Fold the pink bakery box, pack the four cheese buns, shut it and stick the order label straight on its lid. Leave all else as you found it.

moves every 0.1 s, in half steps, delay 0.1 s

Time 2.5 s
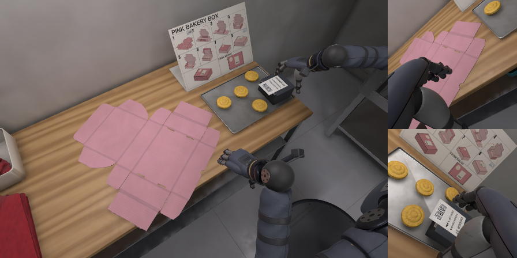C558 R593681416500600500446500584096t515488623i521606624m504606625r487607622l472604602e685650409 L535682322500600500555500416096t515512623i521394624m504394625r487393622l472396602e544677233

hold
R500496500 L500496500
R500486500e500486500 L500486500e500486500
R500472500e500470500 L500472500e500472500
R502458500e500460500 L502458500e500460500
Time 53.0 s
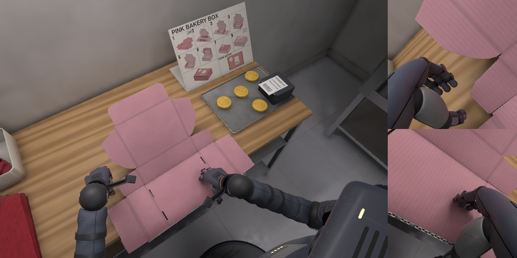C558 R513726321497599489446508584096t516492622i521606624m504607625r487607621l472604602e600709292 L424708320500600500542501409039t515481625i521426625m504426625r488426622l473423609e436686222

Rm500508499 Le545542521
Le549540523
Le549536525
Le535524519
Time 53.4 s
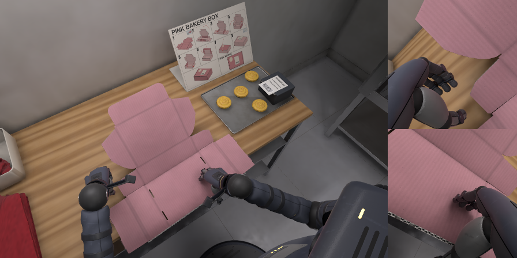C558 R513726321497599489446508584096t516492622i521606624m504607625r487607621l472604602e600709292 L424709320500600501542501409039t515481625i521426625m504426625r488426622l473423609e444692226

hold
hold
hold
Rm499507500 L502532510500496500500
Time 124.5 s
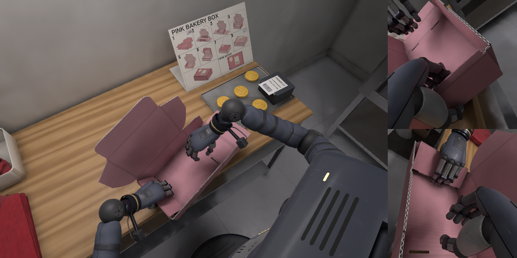C558 R504699343501600500409500459027t515526624i521567625m504568625r487569622l472571609e596682345 L469724311519597515424524440034t515473623i521420625m504427624r488421621l473414610e439693214

Rt500499500m500501500 Lt500499500i500504500m500502501
Lt499500500i500502500m500501500l500499500
Lt500501500i501500500m500500499
Lt500501500i500499500l500499500
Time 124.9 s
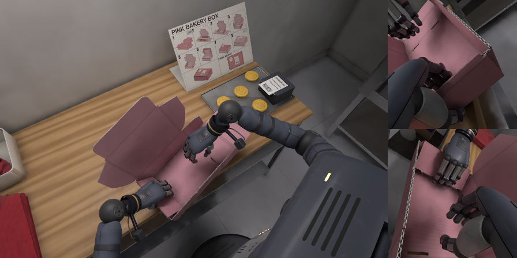C558 R504699343500600500409500459029t515525624i521569625m504569625r487569622l472571609e596682345 L469724311519597515424524440039t514478624i521420625m504428625r488421621l473412610e439693214

Lt500501500r500499500l500499500
Lm500500501l500498500
Lt500498500r500499500l500498499
Li500501500r500499500
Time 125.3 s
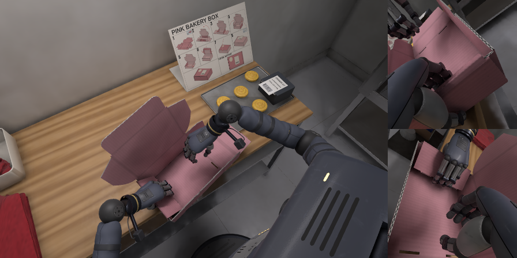C558 R504699343500600500409500459029t515525624i521569625m504569625r487569622l472571609e596682345 L469724311519597515424524440045t514482624i521418625m504426626r488419621l473412609e439693214

Lt501497500i500501500m500501499
Lt501497500r500499500
Li500501500
hold
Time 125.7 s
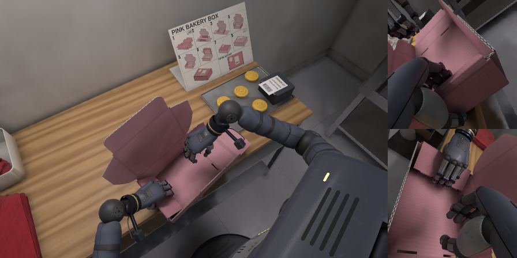C558 R504699343500600500409500459029t515525624i521569625m504569625r487569622l472571609e596682345 L469724311519597515424524440047t514484624i521418625m504425625r488418621l474413610e439693214

Li500501500
R498504498
R486536492500496500500
R470574485500494500500
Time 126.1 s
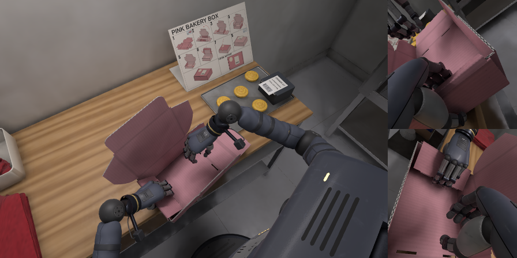C558 R503702342500600500409500458029t515525624i521569625m504569625r487569622l472571609e595683344 L469724311519597515424524440048t514484624i521417625m504425625r488418621l474413610e439693214

R466590483500494500500
R470586485502494500500
R482570489 L498498496508496488500
R492552496 L494496492519492477500
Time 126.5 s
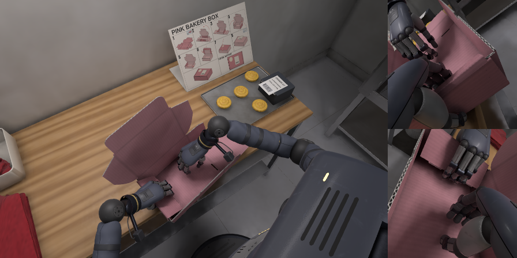C558 R497720339501600500411501454029t515525624i521569625m504569625r487569622l472571609e592689339 L469724311521596517425527440051t514486625i521416625m504424625r488417621l474413610e440693212

R498540498 L492496490525492471500r500499500
R500534498 L492492492525494471500t502489499i500505500
R502532500t500497501 L494496496517496480500t503478499i500509500m500507499r500499500
R502530500t499495501 L494500498508498490500t505464496i499515500m500510498
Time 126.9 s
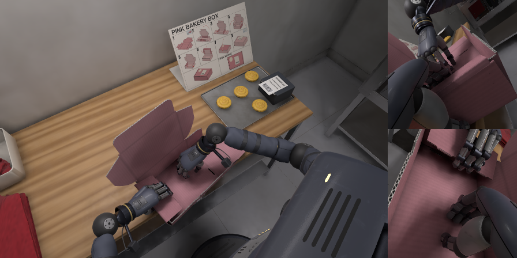C558 R496727339500600500411500455026t515528623i521569625m504569625r487569622l472571609e592691337 L469722310535588531434547442068t513498624i522411625m504419626r488412621l474411609e444695206

R502522500t499494501 Lt506452492i499521499m500514497
Rt499496501 Lt506450490i499524498m500516496
R502518502
Rt500496501 Ll499499500
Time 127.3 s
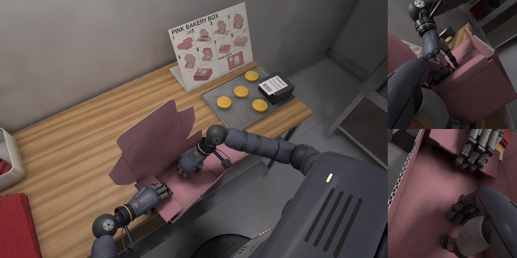C558 R496728339499600500411500455028t515526624i521568625m504569625r487569622l472571609e592691337 L468723310534589531433546442067t513496624i521410625m504418627r488411621l474411609e444695206

hold
Rt499495501
L498498500506498490500t503473498i499514500m500509498r500502500
Ri500500501 L500496500504496492500t500498500i500501500m500501500r500501500l500501500
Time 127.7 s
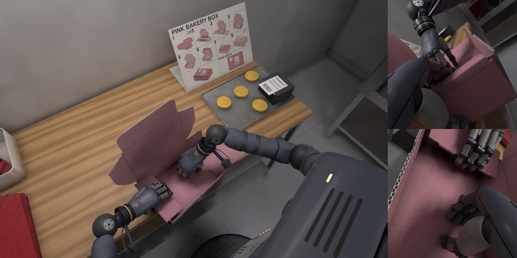C558 R496728339500600500411500455028t515526624i521568625m504569625r487569622l472571609e592691337 L468723310534589530433545441066t513496624i521410625m504418627r488411621l473410609e444695206

L502496498504494494500t500501500i500499500m500499500r500499500l500499500
Rt499495502 L500498500502496496500t501502500i500498500m500498500r500497500l500498499
L500500500500498498500t501502500i500497500m500497500r500496500l501499500
L500502500498498500500t502505500i500494500m500491499r500494500l501496499
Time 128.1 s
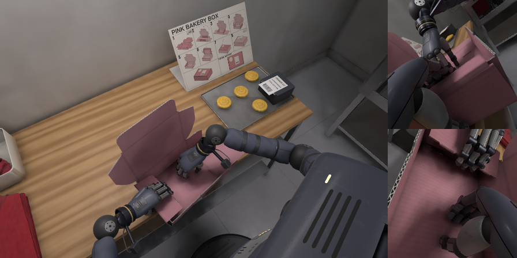C558 R496727339500600500411500455028t515525625i521567626m504569625r487569622l472571609e592691337 L469722309533589531435545439074t512500624i521407625m504415627r487407621l473408608e444695205

Ri500502500 L500502502496500502500t503512499i500486499m500483499r500490500l500489495
L500502502496500502500t502512499i500487498m500477498r500487500l499489495
Rt498494500i500503500 L500502504496500504500i500493499m500485499l499490495
L502502504496500504500m500494499l499494497
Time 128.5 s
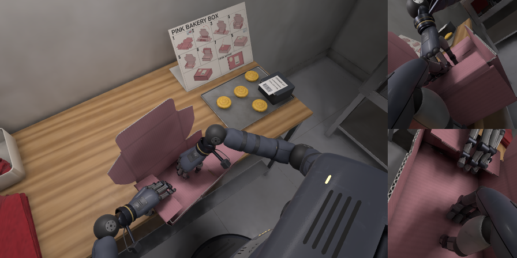C558 R496727339500600501411501455028t516526625i521568625m504569625r487569622l472571609e592691337 L469722309531590529434543438096t515512623i521393624m504395626r487396622l473398604e443694205

Li500501500m500501500r500499500l499498499
L502500506498500502500
Ri500503501 L502498506i500501500
L502498506498500502500
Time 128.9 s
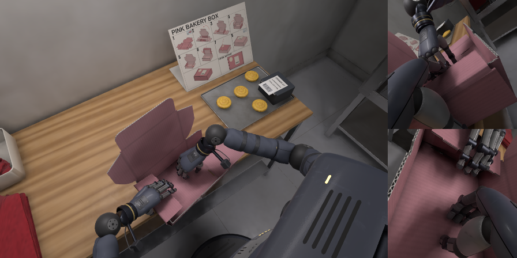C558 R496728339500600501411500455028t515525624i521568625m504569625r487569622l472571609e592691337 L469722310529592528433540437096t515513623i521394624m504393625r487393622l472395602e443694206

L502498504i500501501
Ri500504501 L502496504
L502490506
L502482506500500498500t501499500
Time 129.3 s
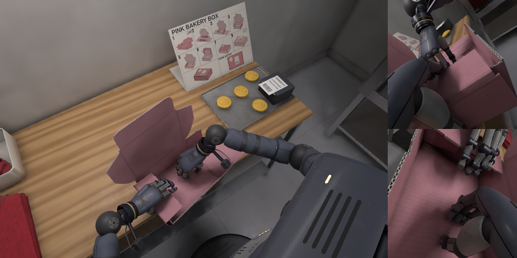C558 R496728339500600500411500455028t515525624i521568625m504569625r487569622l472571609e592691337 L470721310529592527433540437096t515513623i521394624m504393625r487393622l472395602e442694207

L502472504502500498500
Ri500505501 L502466504504500498500
Rt498494501 L500464504502500496500
L500462504502500496500
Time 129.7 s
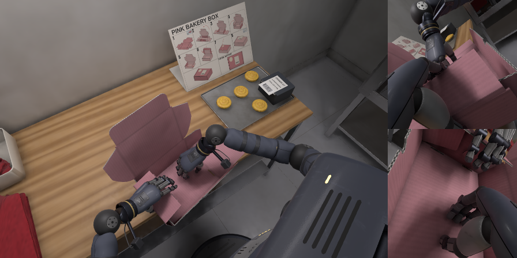C558 R496728339500600500411500455028t515525624i521568625m504569625r487569622l472571609e592691337 L470714310531591529434542438096t515513622i521395624m504393625r487393622l472395602e441693207

L500468504502500496500t500498501i500499500
L500484502
Ri500506501 L500496502
Lt500495501
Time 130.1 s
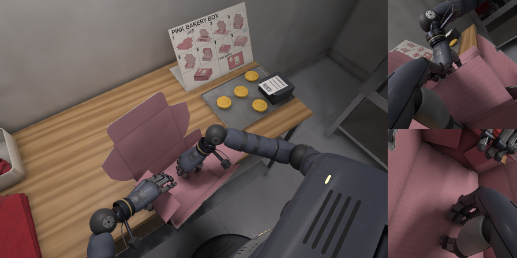C558 R496728339500600500411500455028t515525624i521568625m504569625r487569622l472571609e592691337 L470709311532590530435544439096t515514622i521395625m504393625r487393622l472395602e440692207

hold
L498498502502500498500t500497501i500505501m500505500r500505500l500504502
R504518502 L492490496510502488500t500499501i500512501m500512500r500512500l500509505
L484484490521502479500m500512500r500512500
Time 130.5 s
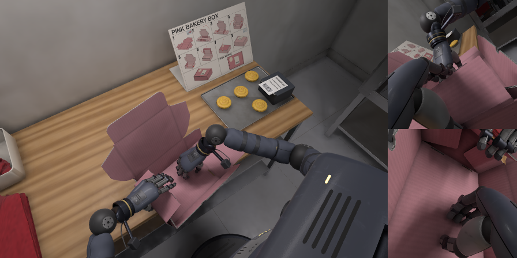C558 R496728339500600500411500455028t515525624i521568625m504569625r487569622l472571609e592691337 L470708310536587533436548441096t515514622i521401626m504398625r487398622l472399604e441692206

Ri500506501 L482484487525500473500i500507499m500512500r500512500l500506503
Rt497493500 L484488490523500473500i500507499m500512500r500512500l501509503
Rt497493501 L488494492519500479500i500510500m500512500r500512500l501510503
Ri501507502 L490498496514500486500i500511500m500511500r500510500l500510502
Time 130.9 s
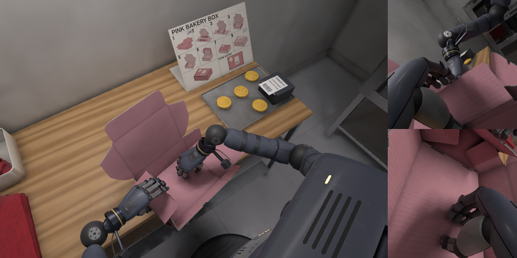C558 R496728338500600500411500455029t515525624i521568625m504569625r487569622l472571609e592691337 L467705308551572547447569451085t515514622i521413626m504414625r487414622l473411609e448696201

Rt499497500i500504501 L492502498508500492500t500494502i500499500m500499500r500502500l500504500
Rt500504499i500499500m500499500 L494504500504500494500t500490503i500497500
Rt501508498i500497499m500498499 L496506500t499486503i500502499m500501499r500499500l500501500
Rt501508499 L498506500t499487503r500505500l500505500
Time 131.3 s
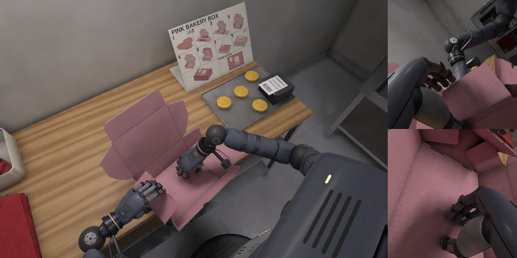C558 R496728338500600500411500455028t515525624i521568625m504568625r487569622l472571609e592691337 L466705307554568550450573454078t516508624i521415626m504415625r487417622l473415609e450697201

Rt501508499i500496500 L500506502498500502500i500505500m500505500
Rm500499500 L500506502496500504500t500493501
Ri500497500 L500506502496500504500m500501500r500502500l500502500
Rt500501500i500499500m500500501 L500508502496500504500t500495500i500501500m500501500
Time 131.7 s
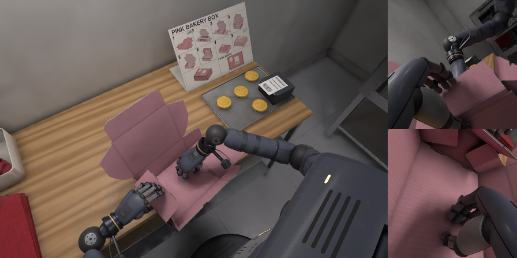C558 R495728338499600500411499455019t516532623i521566625m504566624r487569622l472571609e592691337 L466706306552570549449571452066t515501626i521420625m504420625r487422622l473420609e449697200

Rt499498500 L500508504494500506500t500496500i500502500m500502500r500502500
Rt499496501i500501501m500501501 L500510504492500510500t500496500l500501500
L500512504490500510500t500497500r500502500l500502500
Rt500495501i500502500 L500514502490500510500t500497500i500502500m500504500r500497500l500497500
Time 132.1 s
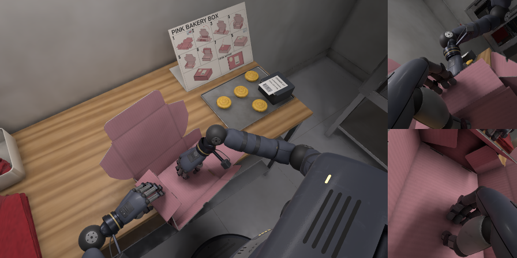C558 R496728338499600500411499455020t515531623i521566625m504567625r487569622l472571609e592691337 L466708307548575545445566449062t515496626i521421626m504418625r488424622l473422609e447695200

Ri500502500m500501500 L500512502490500512500t500496500i500503499m500505499
L500512502490500512500t500495500i500504499m500506499
Lt500494500i500505499
Lt500494500i500506500m500506500
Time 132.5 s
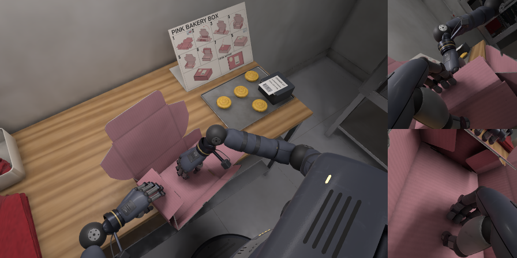C558 R496728338499600500411499455021t515531623i521567624m504567625r487569622l472571609e592691337 L466709306544580541441560446056t515491626i521422625m504419625r487421622l473418609e444694201

Ri500501501 Lt500493500i500507500
Lt500493499i500507499m500506499
Lt500492499i500507499
Lt500503499i500498500m500501500
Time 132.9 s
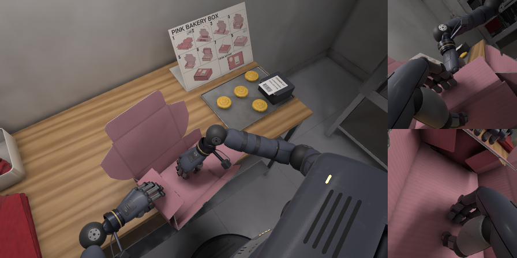C558 R496728338499600500411499455022t516531623i521566625m504567625r487569622l472571609e592691337 L466709306544580541441560446045t515483625i521424625m504422625r487421622l473418609e444694201

R500502502500500500500 L498500502500500500500t500502500i500497501
L500500502t500503500i500496501m501498501
Li500498500
hold
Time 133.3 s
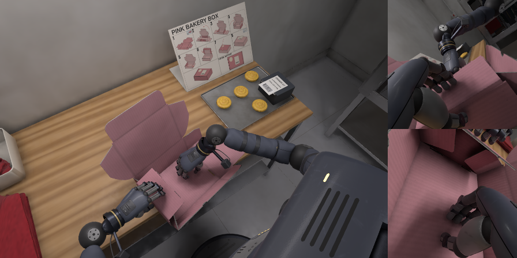C558 R495728339499600500411499455024t516529623i521567625m504568625r487569622l472571609e592692337 L465708307544580541441560446050t515486625i521420626m504421625r487421622l473418609e445694200

Li500501500
Rt499498501m500501500 L500504502
L500510504496500502500m500499501
Rt499497501 L500512504
Ri500501500 L500510502
